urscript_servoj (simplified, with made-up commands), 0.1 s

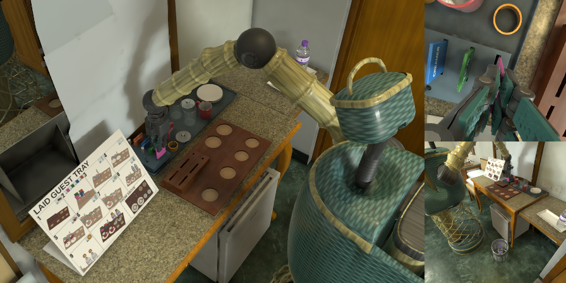R joints 131 -14 12 86 0 -43 104, 810 23 858, 0 0 -100, -100 -8 1, 4. Torso joints 568. Base. Camera -113 799 2178, 44 -52 -74, -76 -65 0
servoj([2.2814, -0.2502, 0.2018, 1.5042, 0.0074, -0.7559, 1.8084])
rq_move(246)
set_torso([0.568])
set_base([0.000, 0.000, 0.0000])

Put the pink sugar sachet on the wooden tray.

servoj([2.3497, -0.2511, 0.2264, 1.5661, 0.0141, -0.7591, 1.8153])
rq_move(255)
set_base([0.000, 0.000, -0.0001])
